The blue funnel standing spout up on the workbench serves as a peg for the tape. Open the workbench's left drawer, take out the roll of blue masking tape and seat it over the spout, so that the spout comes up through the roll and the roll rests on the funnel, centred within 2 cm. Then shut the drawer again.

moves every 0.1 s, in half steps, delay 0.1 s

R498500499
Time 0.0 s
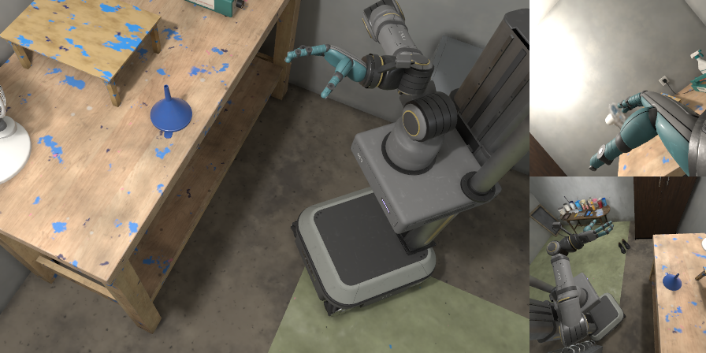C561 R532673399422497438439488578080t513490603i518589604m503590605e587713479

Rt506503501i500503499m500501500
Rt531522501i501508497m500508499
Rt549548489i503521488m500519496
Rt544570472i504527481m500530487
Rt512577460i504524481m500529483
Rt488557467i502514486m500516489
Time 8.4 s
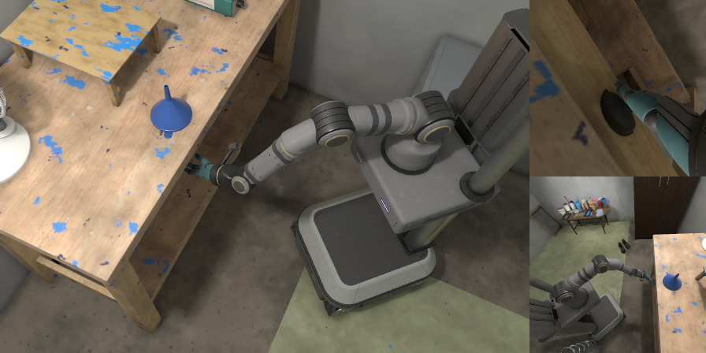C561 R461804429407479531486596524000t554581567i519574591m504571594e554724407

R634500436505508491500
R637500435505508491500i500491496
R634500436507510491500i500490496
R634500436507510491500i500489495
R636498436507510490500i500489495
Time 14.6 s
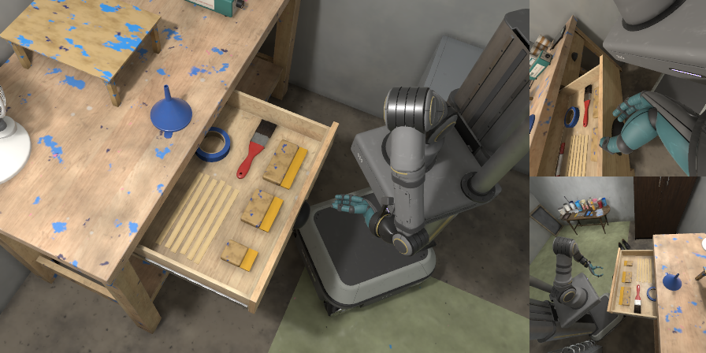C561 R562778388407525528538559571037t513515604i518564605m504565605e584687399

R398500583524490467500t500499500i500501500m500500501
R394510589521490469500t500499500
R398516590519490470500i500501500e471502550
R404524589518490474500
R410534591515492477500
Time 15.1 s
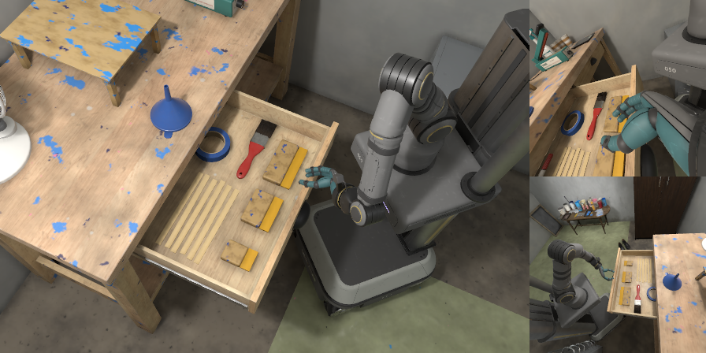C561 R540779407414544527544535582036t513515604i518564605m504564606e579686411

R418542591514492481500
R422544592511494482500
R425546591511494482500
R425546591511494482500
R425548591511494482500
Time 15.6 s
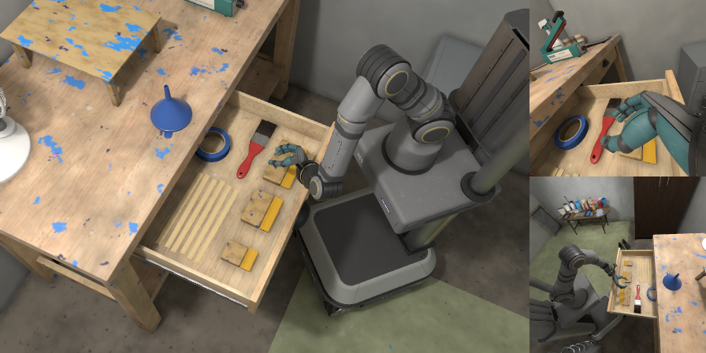C561 R524788426420553528544521587036t513515604i518564605m504564606e572690417

R425548591511494482500
R425548591511494482500
R428546588511492484500
R434542581510494486500e464550533
R446534566510494488500
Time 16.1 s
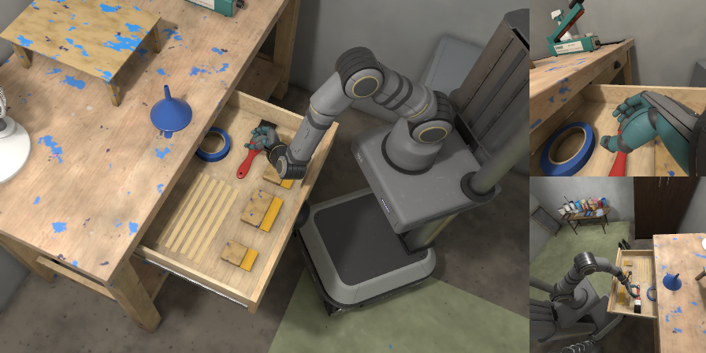C561 R508799446427561530543507590036t513515604i518564605m504564606e562700424

R459526549507496491500
R473516528
hold
R496502505
R499500502500500500500
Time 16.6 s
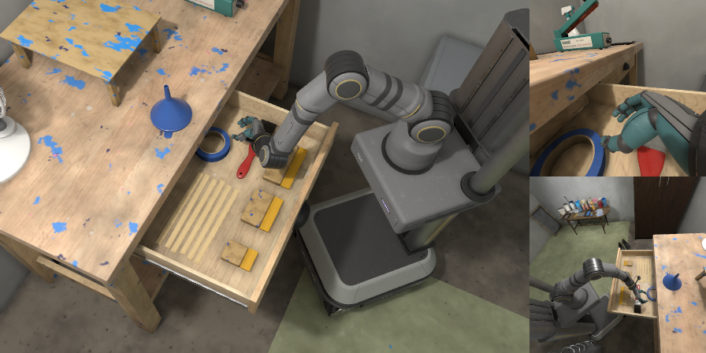C561 R499804456430564531540501591036t513515604i518564605m504564606e558707428

hold
hold
R491506502
R481514507
R465528515
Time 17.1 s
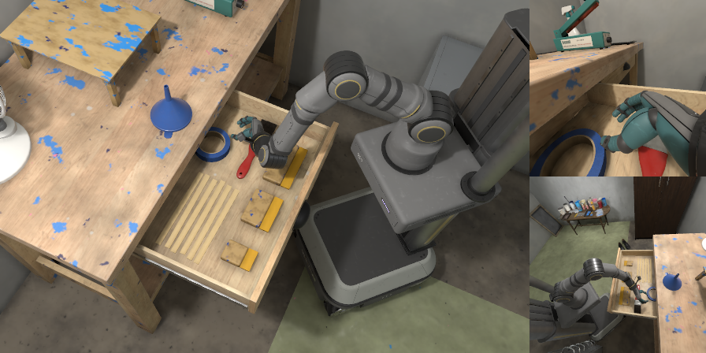C561 R499805457430564531540501591036t513515604i518564605m504564606e558707428

R454540522
R449544525
R452544524
R462538518
R471532513
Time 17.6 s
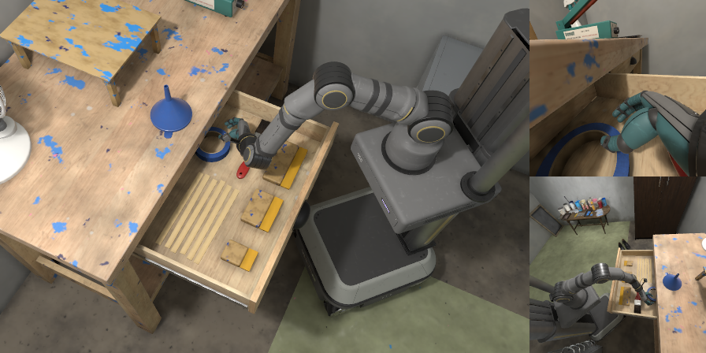C561 R488814461430565531541500591036t513515604i518564605m504564606e553718429

R483522508
R490516506
R495508503
hold
Rm499501500
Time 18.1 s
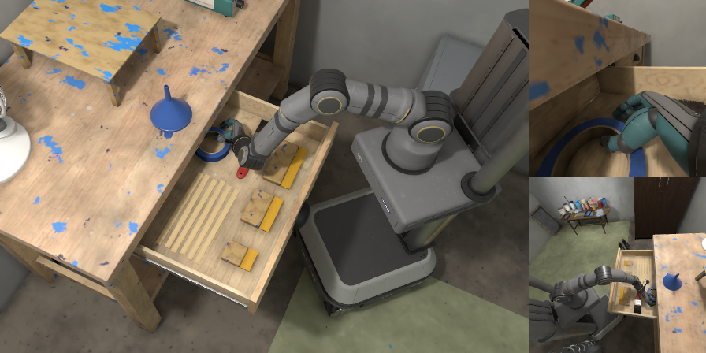C561 R485817463430564531541500591036t513515604i518564605m504563605e552724430

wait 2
Rt500505500i500495500m499496501
hold
Ri500495500
Rt500504500i500495500m499495500
Rt500503500i500495500m499495500
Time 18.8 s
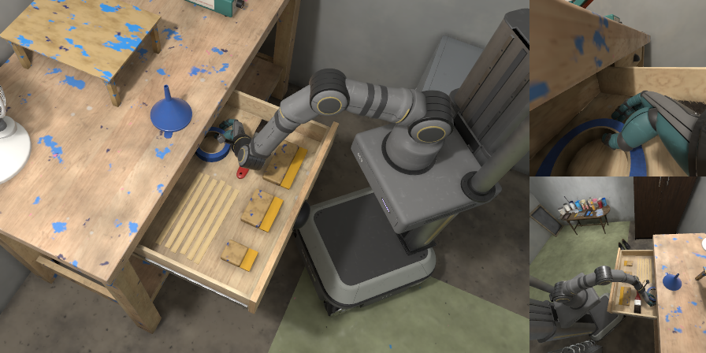C561 R485817463430564531541500591027t513520604i518558605m504562605e552724430

Rt500503500i500494500m499495500
Rt500504500i500494500m500495500
Ri500494500m500494500
Rt500504500i500494500
Rt500504500i500494500m499494500
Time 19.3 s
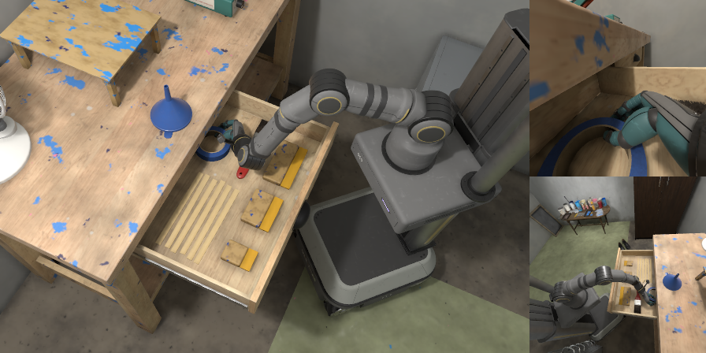C561 R485817463430564531541500591018t513524604i518551606m504558606e552724430

Rt500499500i500499499m499494499
Ri500500499m499494499
Rm499494500
Rm499495500
Rm500495500
Rm500494499
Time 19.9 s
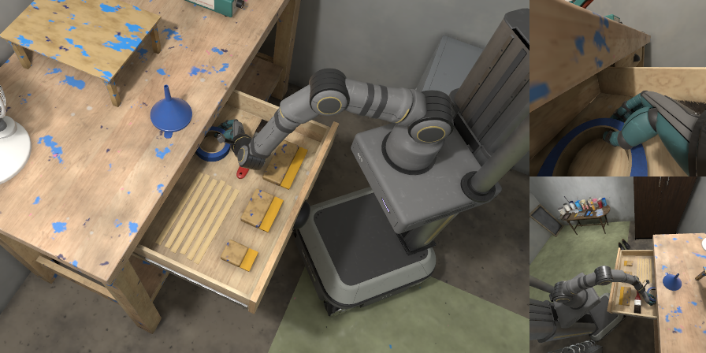C561 R485817464430564531541500591016t513522605i518550605m504552606e552724430

Rm500494499
Rm499494500
Rt500506499i500497499m499498499
Rt501518495i499490496m500495497
Rt503528489i499483493m500492495
Rt503530487i499482492m500489495
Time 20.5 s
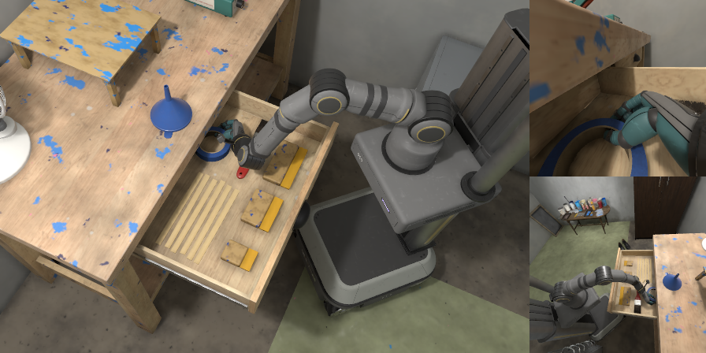C561 R485817463430564531541500591011t513525604i518549605m504549605e552724430

R502500494i498481491m500489495
R505496491
R511486484
R517470476
R526452468500498500500t503522492i498486494m501491496
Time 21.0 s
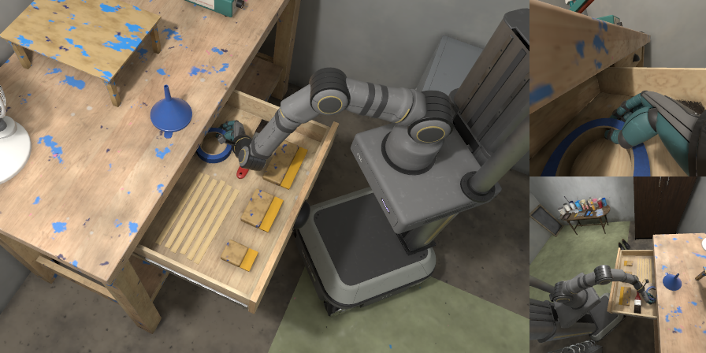C561 R486816462430565531540500591010t512526604i519548605m503549605e552723429

R536440462
R543430458t505525490i497486494m501490495
R550426456500498500500t505528487i497484492m501489494
R550422456t506530486m501488494
R547418457500496500500i500483492
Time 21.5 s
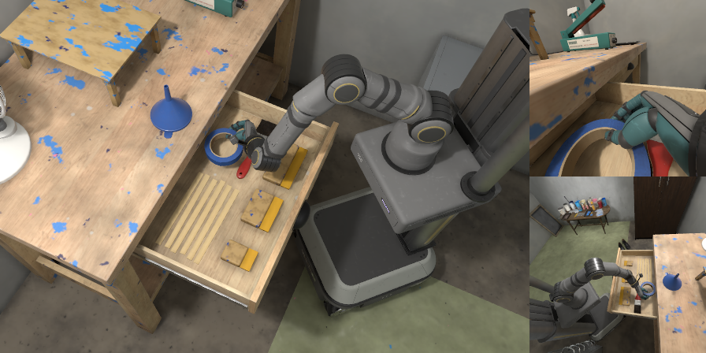C561 R495802452429564529539500592010t511525604i515547604m504548605e557709426

R533410466m500490495
R511400476501496498500
R489390489501494498500
R471380498500492500500
R462374504500492500500
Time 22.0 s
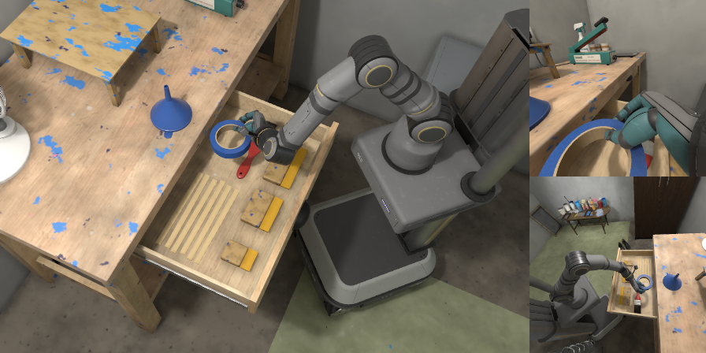C561 R499780446429565527535500594010t512525604i514547604m504548605e569692425

R457372507500492500500
R454374508500492500500
R453378512499492502500
R443392517499492502500
R428414528500492500500
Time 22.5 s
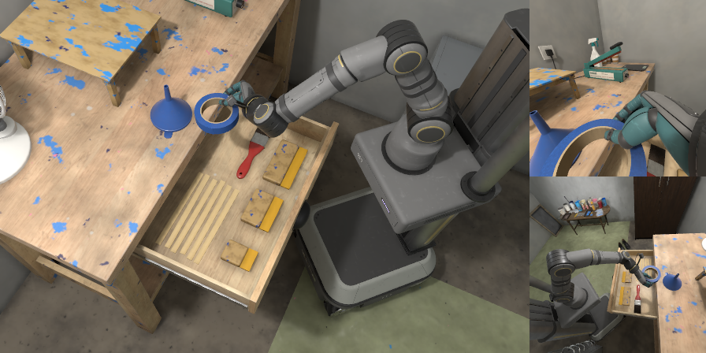C561 R488750448427565522529500596010t512525604i514548604m504548605e582682427

R412440540500492500500t504529487i503482491m500491496
R399462550500492500500
R395474556499494502500
R395480556499494502500
R409484549
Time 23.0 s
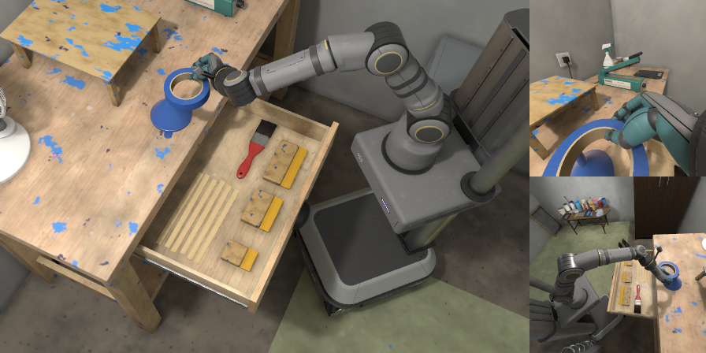C561 R468740457426565518524500597010t511525604i517547605m503548605e574688430

R431488537501496502500
R459494522
R480496511
R493498504
hold
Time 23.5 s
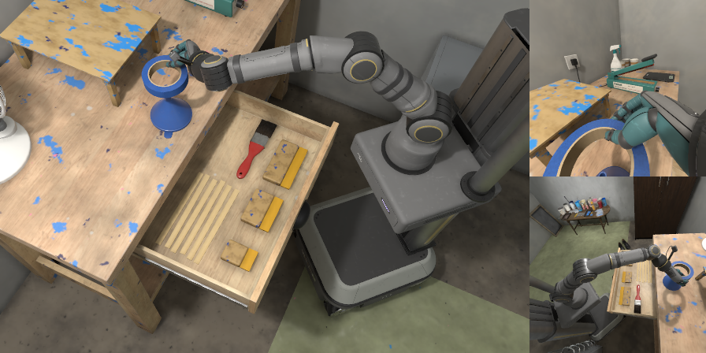C561 R457738464425564517522500598010t511525604i517547604m503548605e565698433

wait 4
R501500498
R501500496
hold
hold
R500498500
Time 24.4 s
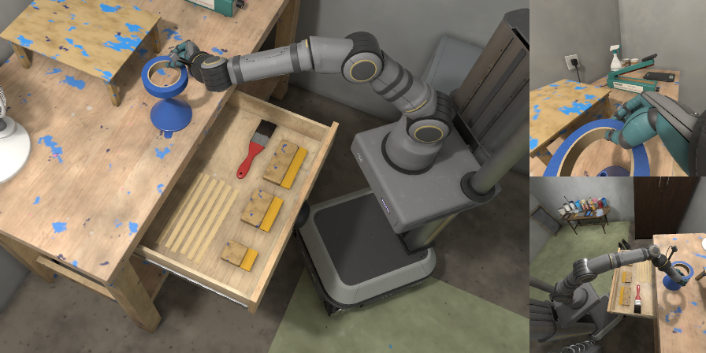C561 R457739463425564517522500597010t511525604i517547604m503548605e565698432

hold
R500500500498500499500t506530486i500483492
R499508502496500501500
R499518504495500505500
R499536504492500506500
R499552504492500506500
R499566504493500504500
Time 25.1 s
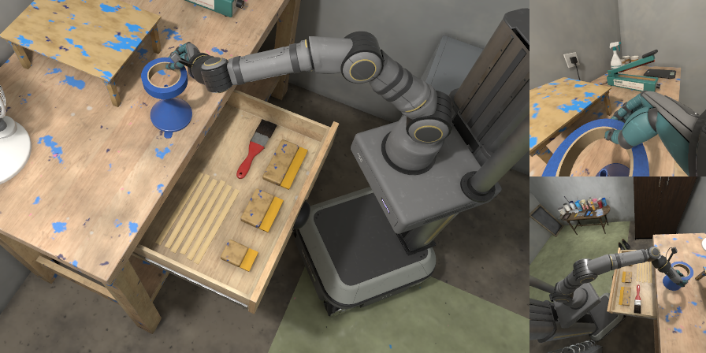C561 R456742464424563515522503597010t512525604i517548605m503548605e564698433

R499576502
R500580500
R500578500
R500566500
R501554498
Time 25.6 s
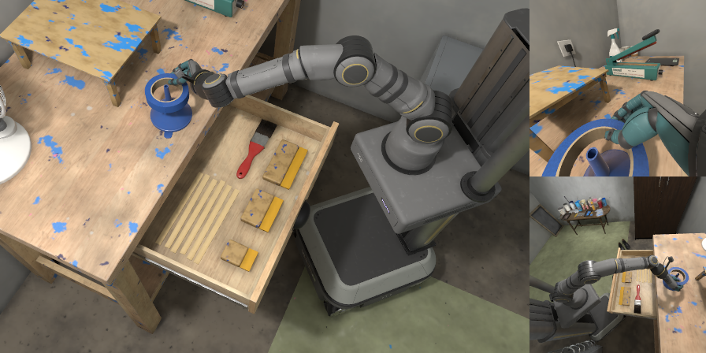C561 R456758464423562513522507597010t512525604i516548605m503548605e561702433

R501540498e490518506
R501532498
R502522501
R500514500
hold
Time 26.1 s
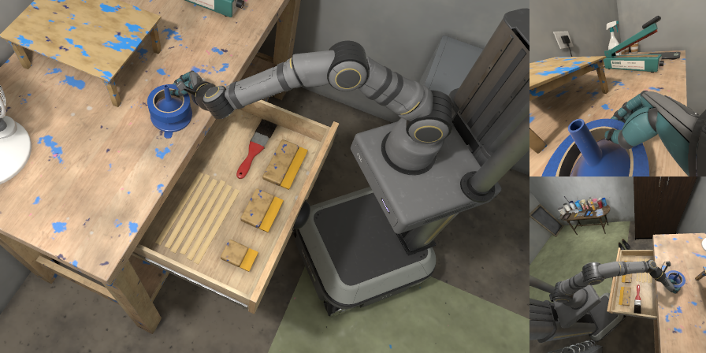C561 R456768464423562513522507597010t512525604i516548605m503548605e559706434

R500502500
hold
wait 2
R499498502t503516495i500491497m500495498
Rt501500500i500499500m500499500
R501500504t500499500i500501500m500501500
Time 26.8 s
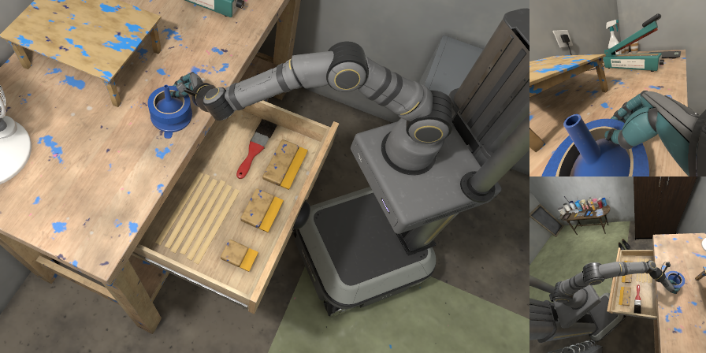C561 R456769464423562513522507597011t511524604i516548605m503549605e559707434

R503498505t500499500i500501500m500502500
R503496505t500499500i500502500m500503500
R501488504t500498500i500503500m500503500
R506472502t501494500i500508500m500508500
R513454499t501495500i501508500
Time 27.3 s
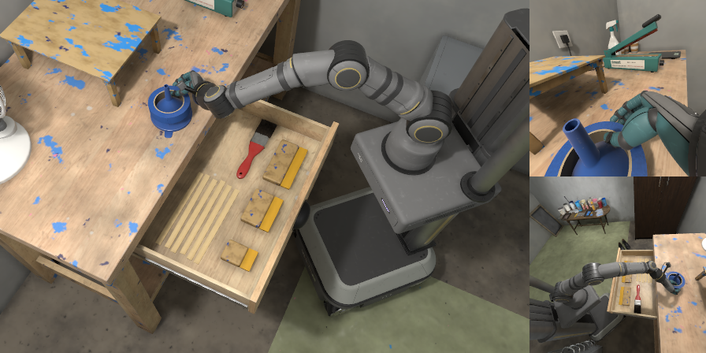C561 R456767465423562513522507597019t511521605i517552605m503553605e560705434

R535438493t501498500
R553436488t501501500m501503500
R546452490
R526476495
R506496500500500500500t500501500
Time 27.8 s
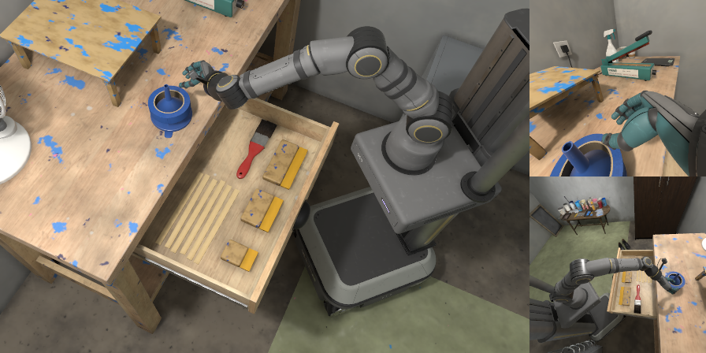C561 R465756463423562513522507597027t513519605i517558605m504559605e568694434

hold
hold
R516500496
R536500489
R565508475502502499500
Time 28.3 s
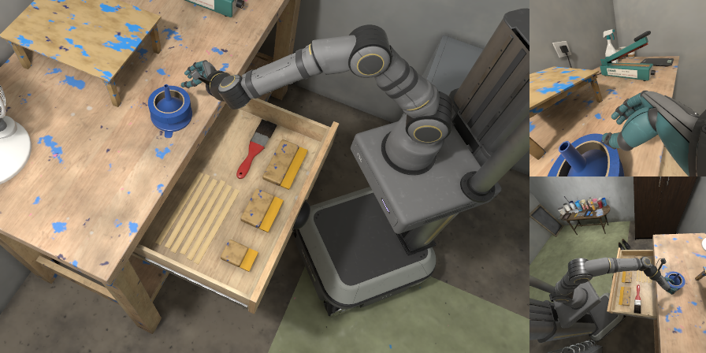C561 R466756463423562513522507597026t513520605i517558605m504559605e568694434

R587518458505502497500
R601528443507504498500
R607534437507506498500
R608540433507506496500
R609542431505506495500
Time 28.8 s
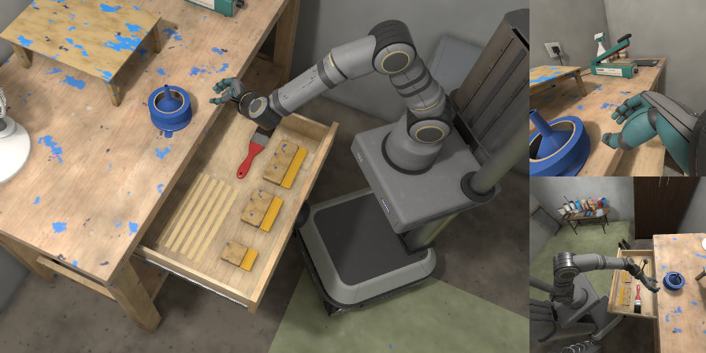C561 R487761452423562517524503597026t513520605i517558605m504559605e577685429

R609542431507506496500
R608540433507506496500
R606540432507506496500
R607540430507506496500
R609542431507506496500
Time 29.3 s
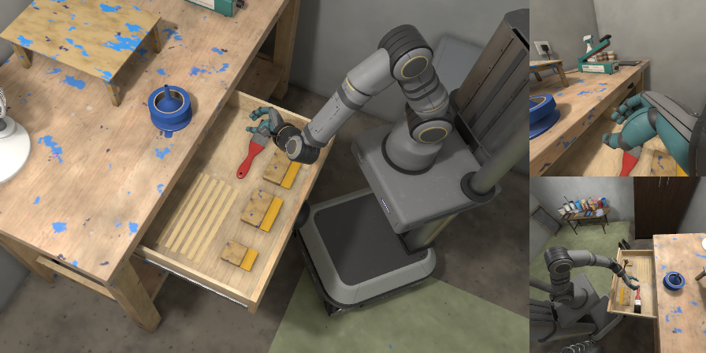C561 R513771436426563524528496596026t513520605i517558605m504559605e583682421

R609542431507506496500
R608542433507506496500
R607542430505506495500
R607542430505506495500
R609540431507506496500e469538448
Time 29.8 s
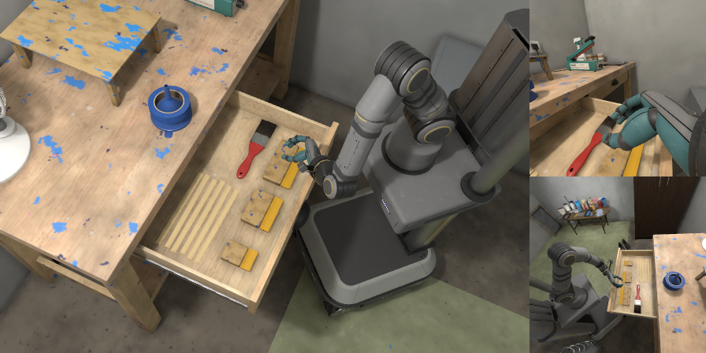C561 R535779422428563530532491594026t513520605i517558605m504559605e581684414

R609540431507506496500
R606542432507506496500
R595552444507506496500
R576562459505506495500
R546582486505506495500
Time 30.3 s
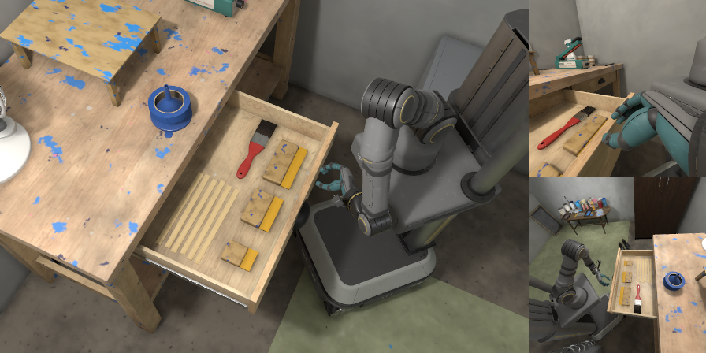C561 R559789408431563536535485592026t513520605i517558605m504559605e574694400

R516594509
R491598524503502497500
R475588528
R453568533
R431546537500498500500
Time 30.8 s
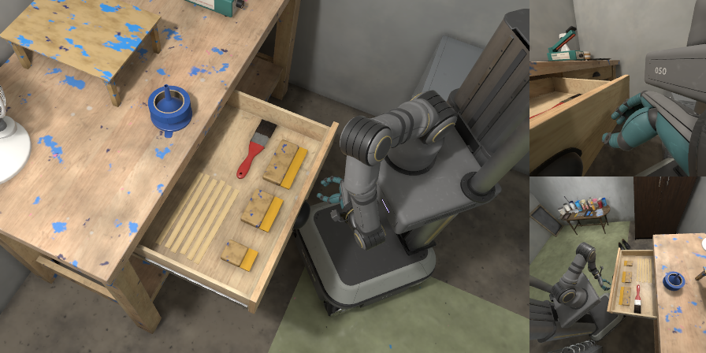C561 R560809410433563540537481591026t513520605i517558605m504559605e567713390

R407524544499498502500
R382512552499496504500i501502501
R362508561499494504500i501503502
R360504562499494504500i501504502e474498549
R362502561498494506500i502505502e477500545
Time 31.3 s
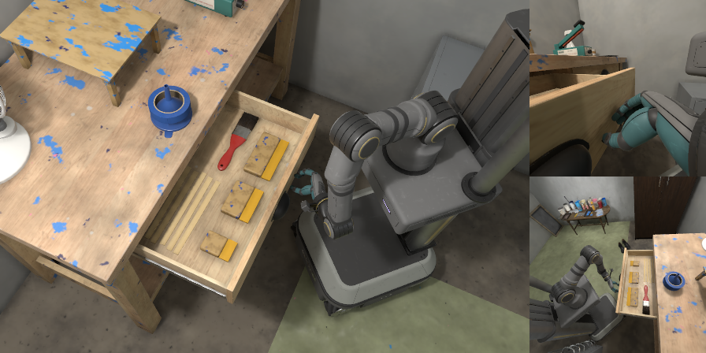C561 R539814420432562539536482591025t513520605i516556604m504559605e562716395

R364500562498494506500i502506502e477506545
R364500562501492504500
R364500562501492504500i503507502
R364500562501494504500
R364500562498494506500i503507502
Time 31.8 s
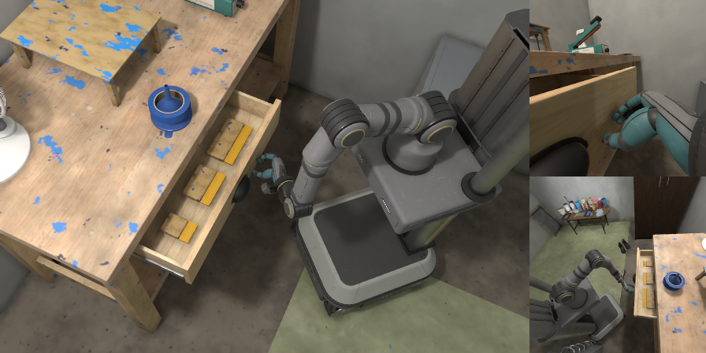C561 R512814433428559537534483593025t513520605i517556605m504559605e557718404

R364498562498494506500i504508502
R364498562500492506500
R371498559
R379498555501494504500i503508502
R400496545i503508501
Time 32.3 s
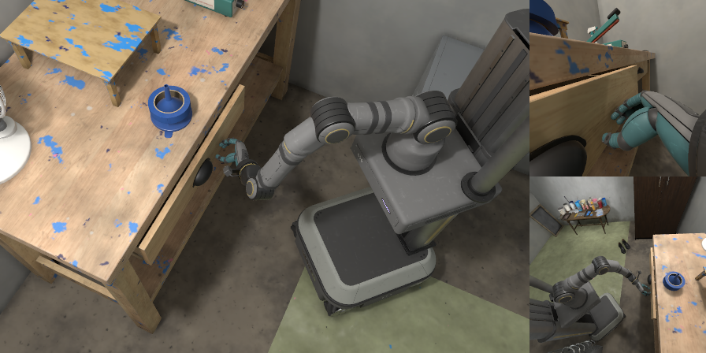C561 R485814445425557535531484594026t513520605i518557605m504559605e552726412

R419496536i503509501
R438496528
R447496525
R457496521
R467496516
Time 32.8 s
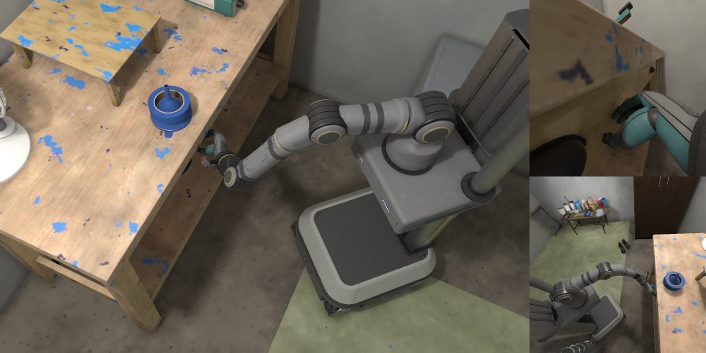C561 R471815451425556534531484594026t513520605i518558605m504559605e550735417

R476496510
R481496509i503509502
R481496509499496502500
Ri504510502
hold
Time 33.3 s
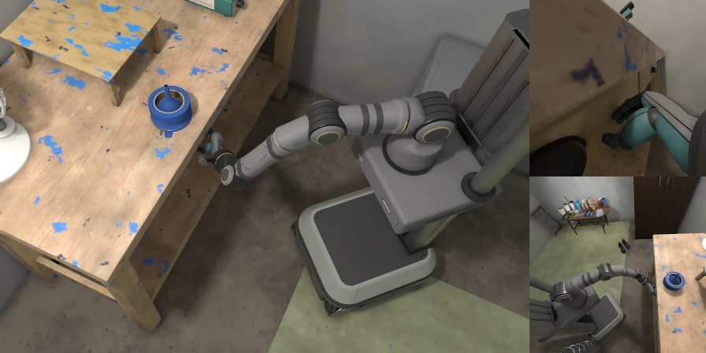C561 R469814452425556534531484594026t513520605i517557605m504559605e550737417

R482496505t500498500i504513502m500502500
R491494502t500492500i505521501m500508500
R505488497t500487500i505528499m500513500
R530480488t500483500i506536496m500517500
R558474477t500481500i506538491m500518500
R584470461t500482499i500519494m500518500
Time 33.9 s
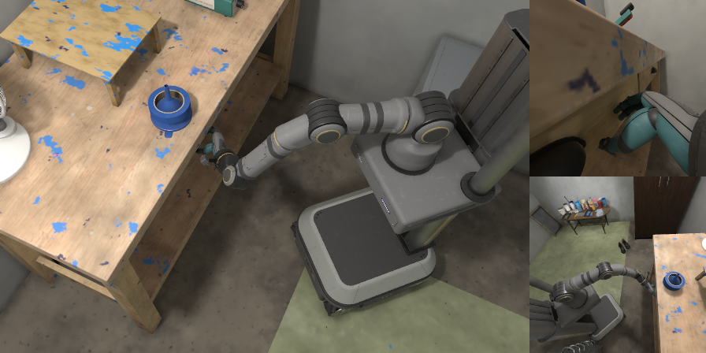C561 R472812451424556533530485594062t513506605i522587604m504574606e551730416

R595466456t500487498i496500500
R595466456i495491504
R588470460i497491504
R567476469
R546482478i499498501
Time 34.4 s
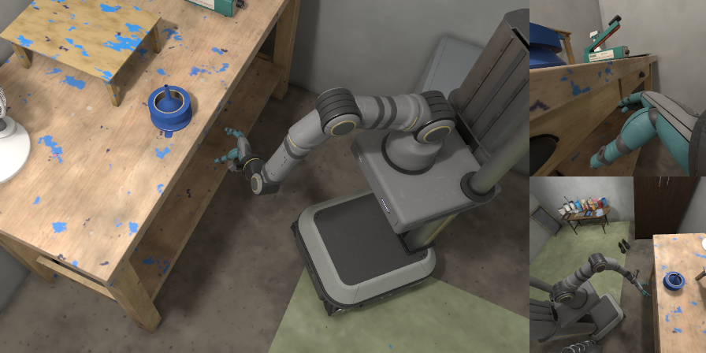C561 R490806443423556532529485595080t512490603i519591603m504589606e555717411

R524490488
hold
hold
hold
hold
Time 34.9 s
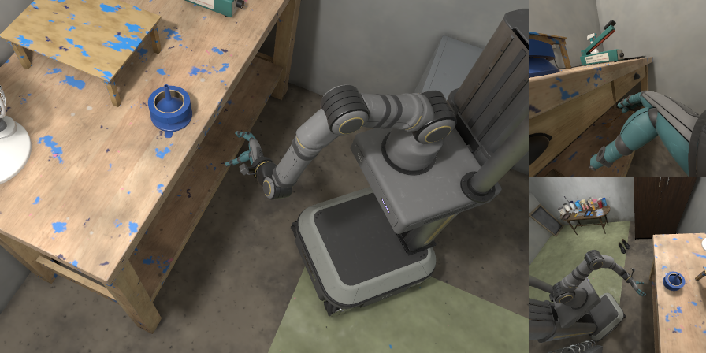C561 R497804440424556533529485594080t512490603i518589604m504589606e557713409

hold
hold
hold
hold
hold
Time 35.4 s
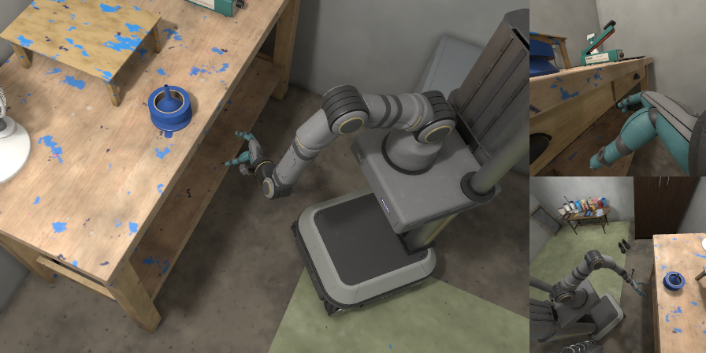C561 R497804440424556533529485594080t512490603i518589604m504589606e557713409

hold
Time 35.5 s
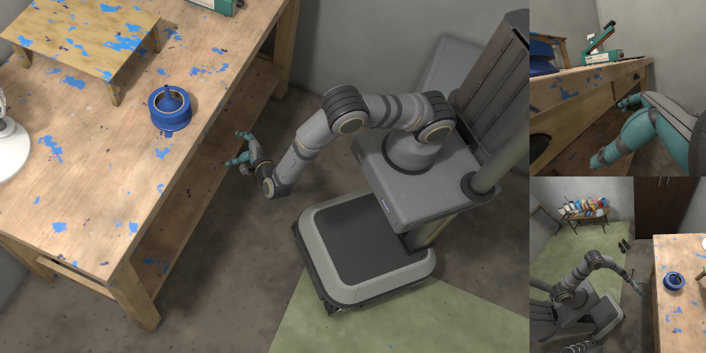C561 R497804440424556533529485594080t512490603i518589604m504589606e557713409

hold
hold
hold
hold
hold
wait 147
done
